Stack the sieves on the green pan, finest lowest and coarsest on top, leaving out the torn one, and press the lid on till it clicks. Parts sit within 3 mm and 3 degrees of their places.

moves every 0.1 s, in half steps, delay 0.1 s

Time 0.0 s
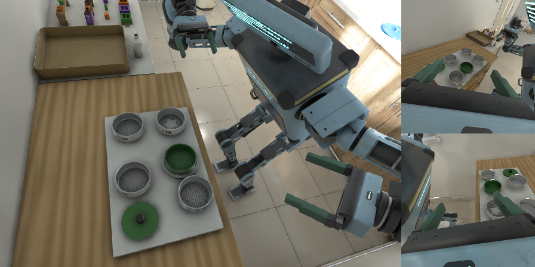C555 R516624417536543417410493457110e496668501 L562602297423533555560506580110e671610296

hold
Re502488519
Re507468548
Re512454565
R501500502e517450565
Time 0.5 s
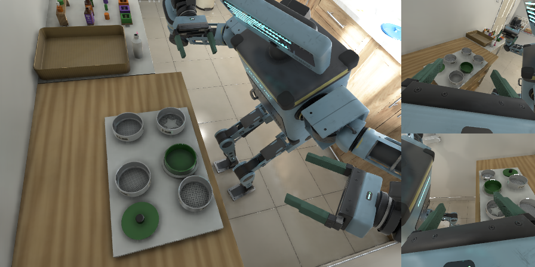C555 R516624417535543417410493457110e498662509 L562602297423533555560506580110e671611296

Re519448560
Re518448553
Re517448547
R500500500e518452543
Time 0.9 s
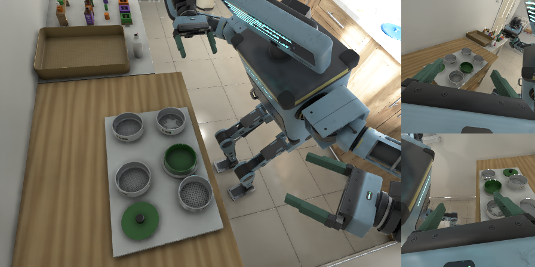C555 R516624417535543417410492458110e501651521 L562602297423533555560506580110e671610296

Re519452535
Re517454527
Re516458526
Re515464524
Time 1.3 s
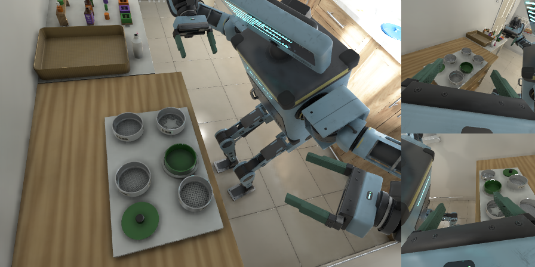C555 R516624417535543417410492458110e505641528 L562602297423533555560506580110e671610296

Re514468520
R501500502e514468516
Re512472512
hold
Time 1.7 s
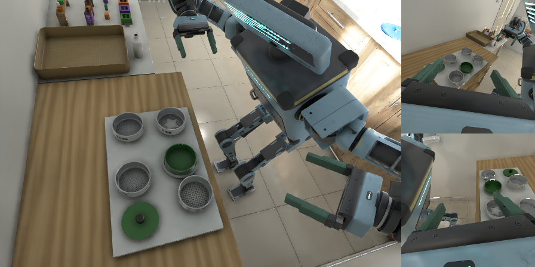C555 R516624417535543417410492458110e508634531 L562602297423533555560506580110e671610296

R500502500
hold
hold
R485510492502504499460
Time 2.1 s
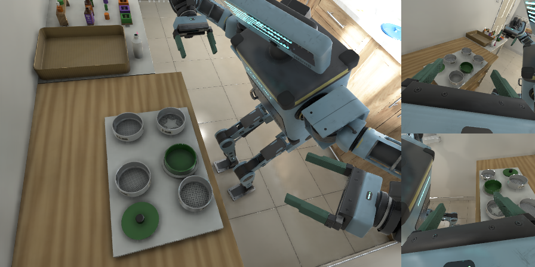C555 R516624417535543417410492458110e508634532 L562602297423533555560506580110e671610296

R466520483504510498460
R444534471505518497460
R429544465505528497460
R425546462507534497460e486498484
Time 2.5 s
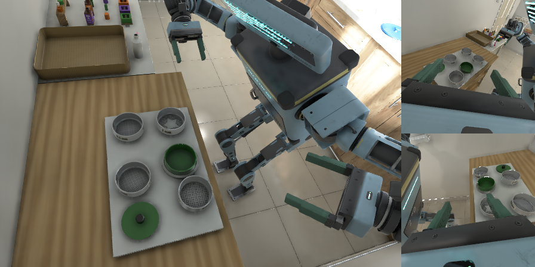C555 R505631412525545414405495470066e505636528 L562602297423533555560506580110e671610296

R429544465507536497464
R432540468508536498500
R436538470508536498500
R437536474508536498500
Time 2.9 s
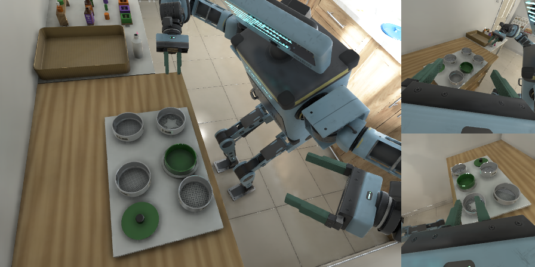C555 R490640405504550414400499495030e502636524 L562602297423533555560506580110e671610296

R439536473507536497500
R439536473509536496500
R437538474509536496500
R437538474508536498500
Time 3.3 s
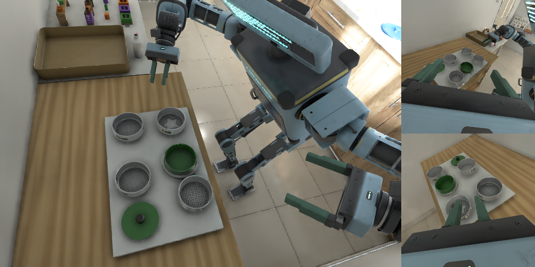C555 R476648399483556419402501521030e497636517 L562602297423533555560506580110e671610296

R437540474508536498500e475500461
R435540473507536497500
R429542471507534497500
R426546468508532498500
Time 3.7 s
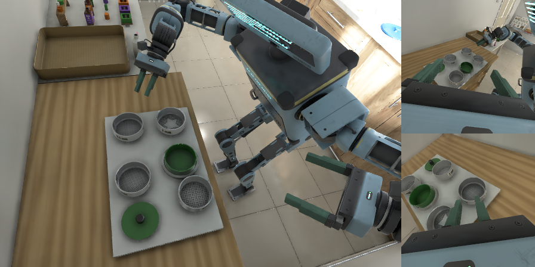C555 R462657393465561429411502546030e491638507 L562602297423533555560506580110e671611296

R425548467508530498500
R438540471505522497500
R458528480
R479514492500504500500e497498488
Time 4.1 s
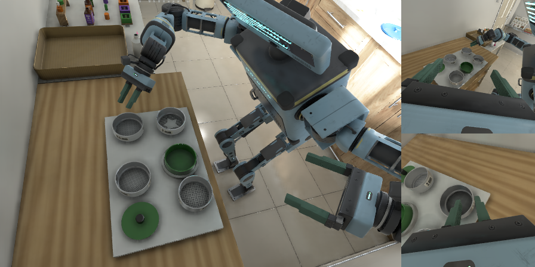C555 R449665387455564438419501559030e487641496 L562602297423533555560506580110e671611296

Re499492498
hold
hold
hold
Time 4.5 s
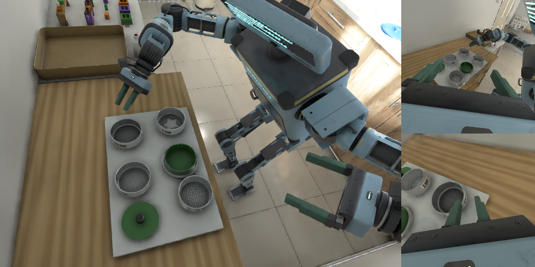C555 R448666387455564438420501560030e487640496 L562602297423533555560506580110e671611296

R500500500
R500500496
R497500479502498499500
R493502457502496499500
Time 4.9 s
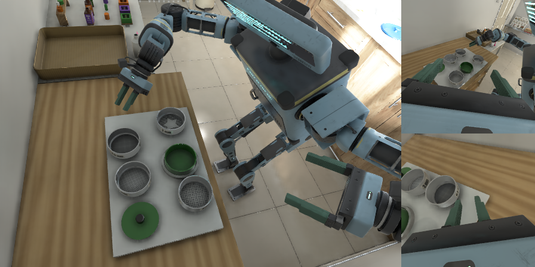C555 R448666385455564438420501559030e487640494 L562602297423533555560506580110e671611296

R486506427502492499500
R482514409504490498500
R477532412504492498500
R476548430502494499500
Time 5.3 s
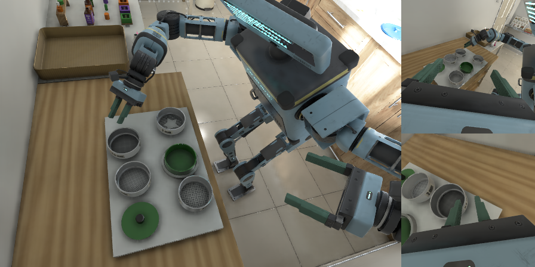C555 R444669368460566437416501554030e484641477 L562602297423533555560506580110e671611296

R482550457
R492538482
R496520495
hold
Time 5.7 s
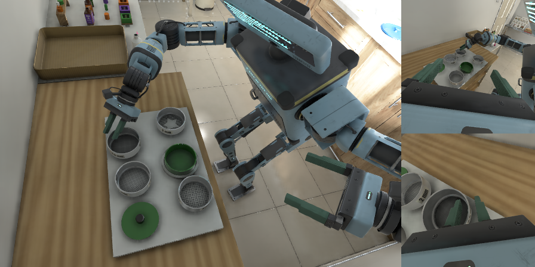C555 R441677362461567437415501553030e485645471 L562602297423533555560506580110e671611296

hold
R500500500500500500470
hold
hold
hold
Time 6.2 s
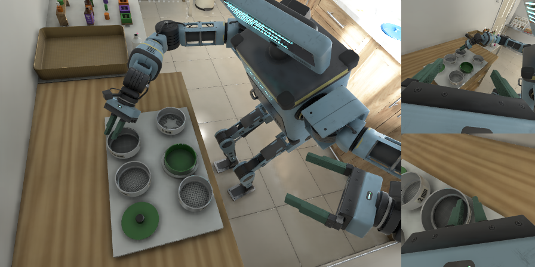C555 R441677362461566437415501553008e485645471 L562602297423533555560506580110e671611296

hold
hold
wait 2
R503486501
R506470499
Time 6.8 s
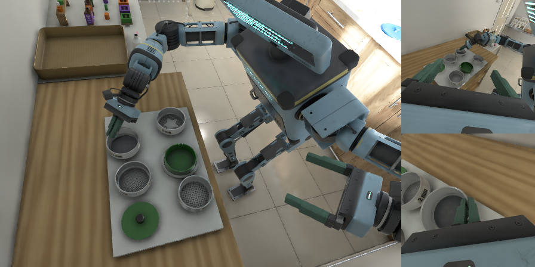C555 R441676362461567437415501553005e485645471 L562602297423533555560506580110e671611296

R527452492500498500500
R554446484500496500500e497470495
R571444478500496500500e498466496
R579452476500494500500
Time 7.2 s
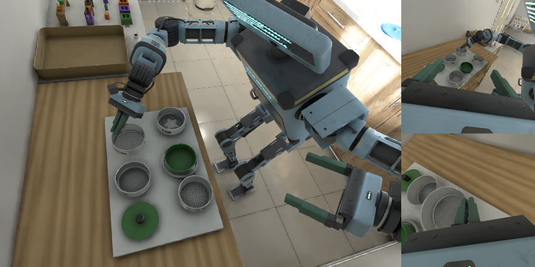C555 R451666359462566436414500551005e484639470 L562602297423533555560506580110e671610296

R586460476500494500500
R588464475500494500500
R589470474500494500500
R589476474500494500500
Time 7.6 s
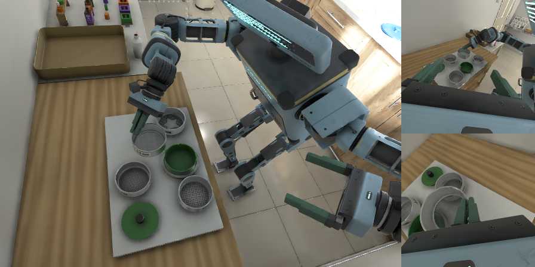C555 R470658353464566434412500548005e484635465 L562602297423533555560506580110e671610296

R588486472500494500500e504486465
R585496474499494498500e505490467
R566504480
R545506488
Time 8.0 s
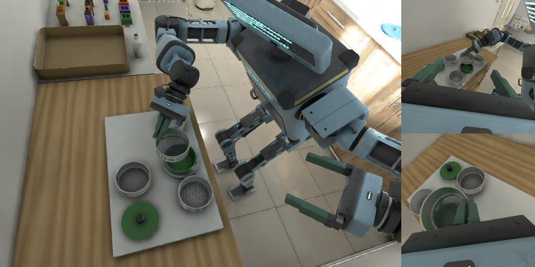C555 R487657348467566433410500544005e485634458 L562602297423533555560506580110e671610296

R522506494
hold
R500500500
hold
R501502502
R503516503
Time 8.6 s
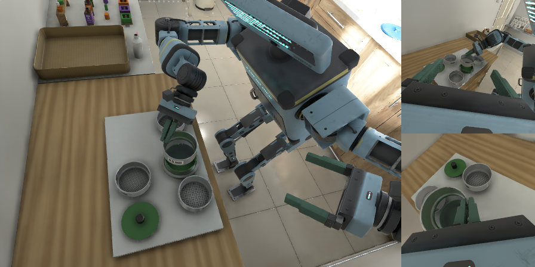C555 R490657347467567433410500544005e485634457 L562602297423533555560506580110e671610296

R509530505
R508540503
R503540503502500499500
R500530500
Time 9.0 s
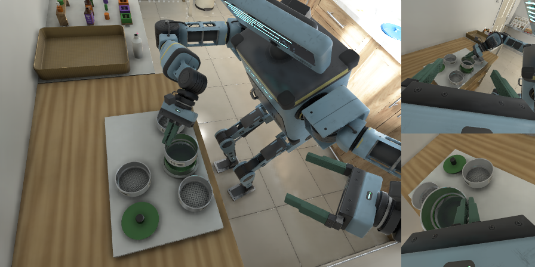C555 R492664348467567433410500544005e485639457 L562602297423533555560506580110e671610296

R500520500
R500514500
R500512500
R500508500
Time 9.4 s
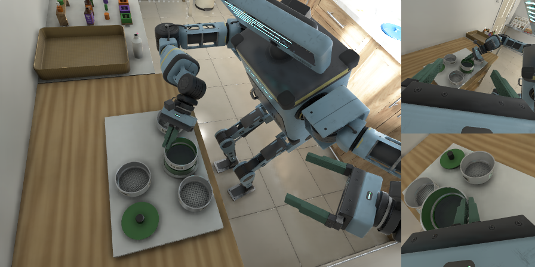C555 R492668348467567434410500544005e486641457 L562602297423533555560506580110e671610296

hold
hold
R501500502500500500525
hold
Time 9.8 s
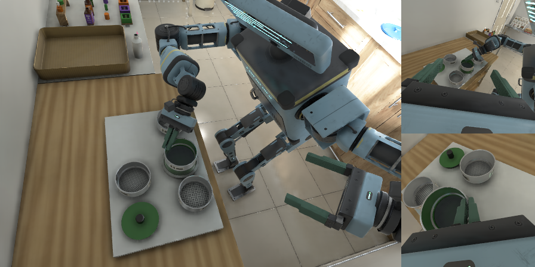C555 R492669348467567434410500544005e486641457 L562602297423533555560506580110e671610296

R500498500
hold
hold
hold
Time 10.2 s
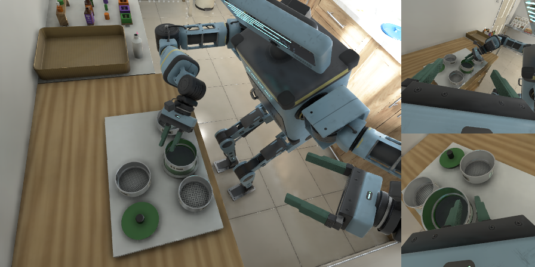C555 R492669348467567434410500544030e486641457 L562602297423533555560506580110e671610296

R501496502
R503482505e497482503
R502466508
R494456505
R479456499498500501500
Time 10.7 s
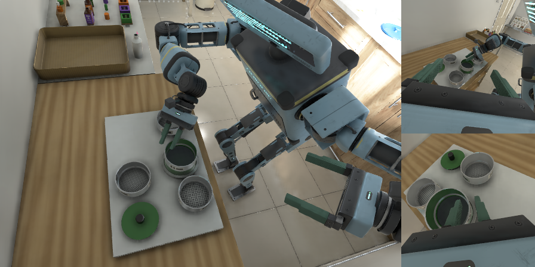C555 R492664349467567434410500544030e485637458 L562602297423533555560506580110e671611296

R450474482496500502500
R421494464495498503500
R408508454495498503500e504508480
R407516453495500503500e506508475
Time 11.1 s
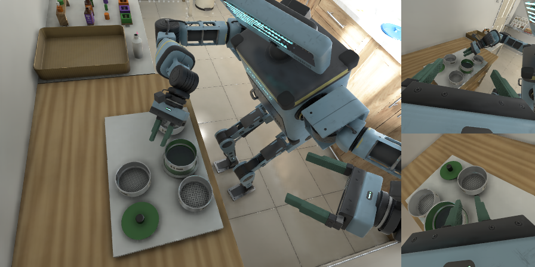C555 R479660344467565431410500544030e485637456 L562602297423533555560506580110e671610296

R410522454495500503500e508514470
R416528457495500503500e509516467
R432526468e509516467
R455520479498500501500e507512477
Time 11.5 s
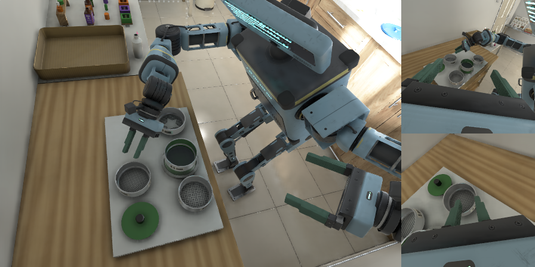C555 R461664335466562429410500544030e487640449 L562602297423533555560506580110e671610296

R479510488
hold
R500500500
hold
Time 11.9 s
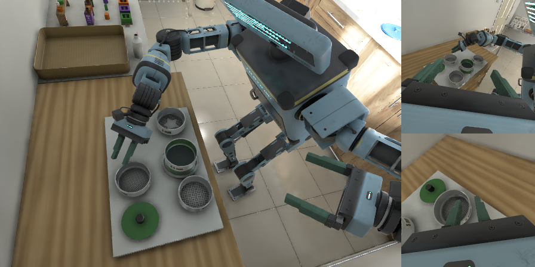C555 R456666333466562429410501543030e488640447 L562602297423533555560506580110e671611296

R499502498
R496512491
R494524483
R491538476
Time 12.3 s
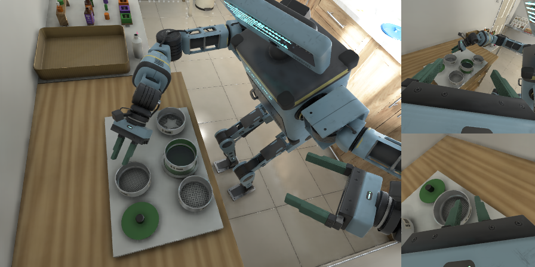C555 R456668331466562429410501544030e489641445 L562602297423533555560506580110e671611296

R490546474
R493540481
R497528488
R498512496
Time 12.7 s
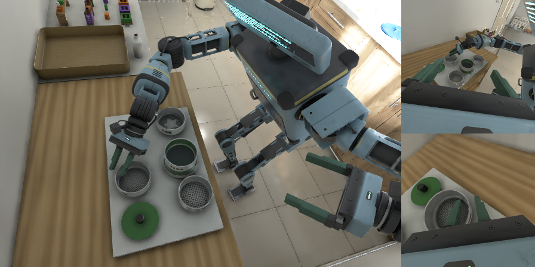C555 R454676327466562429410501544030e491646441 L562602297423533555560506580110e671611296

hold
R500500500
R500500500500500500470
hold
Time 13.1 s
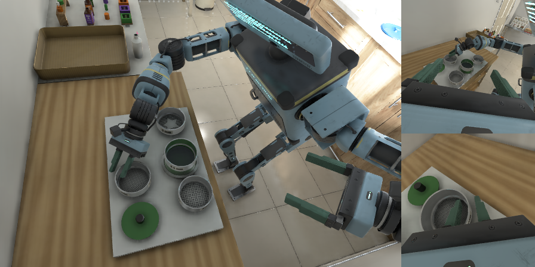C555 R454677327466562429410500544030e491646440 L562602297423533555560506580110e671611296

hold
hold
hold
hold
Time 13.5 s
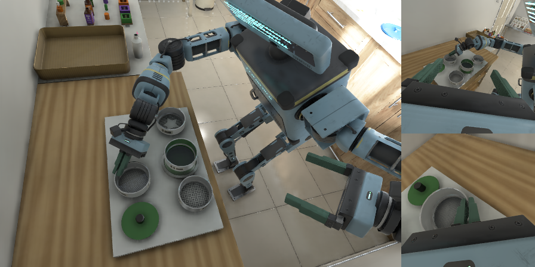C555 R454677327466562429410500544005e491646441 L562602297423533555560506580110e671611296

R500498500
R500482500
R503460501
R515432508
R533414518
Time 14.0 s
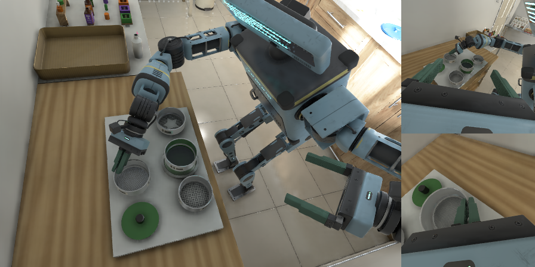C555 R455670327466562429410500544005e490642442 L562602297423533555560506580110e671611296

R554414530
R569426539e484456543
R578440545500500500500
R586454548
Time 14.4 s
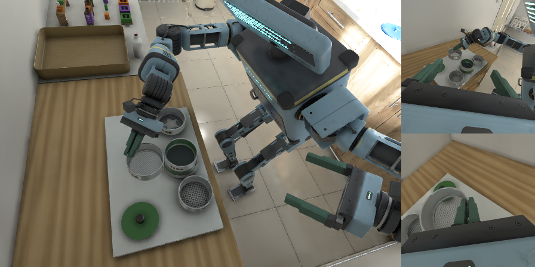C555 R469653335466561429410500544005e487633450 L562602297423533555560506580110e671611296

R592474550
R592488550
R574502541500500500500
R550510527e498496514
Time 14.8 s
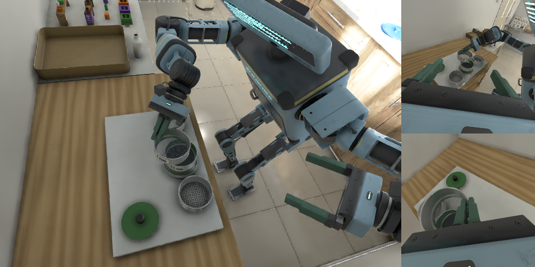C555 R488650345465561429410500544005e485632457 L562602297423533555560506580110e671611296

R526510512e499498507
hold
hold
hold
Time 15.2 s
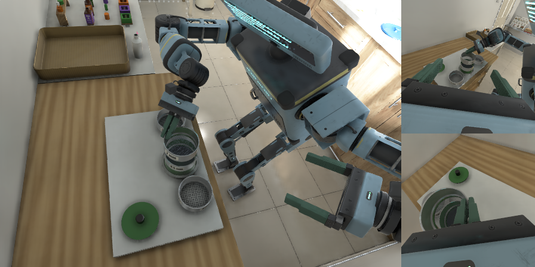C555 R491651347465561429410500544005e485631457 L562602297423533555560506580110e671610296

R502514504
R505530506501500497500
R503536505
R501532502
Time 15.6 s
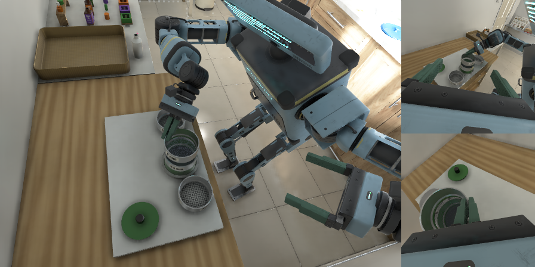C555 R491656347466562429410500544005e485635458 L562602297423533555560506580110e671610296

R501524502
R503518501
R500512500
R500512500
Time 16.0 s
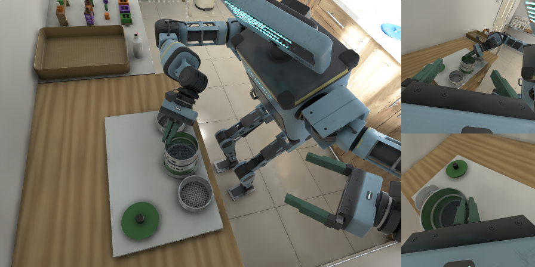C555 R491660347466562429410500544005e485637458 L562602297423533555560506580110e671610296

hold
hold
hold
R500500500500500500525
hold
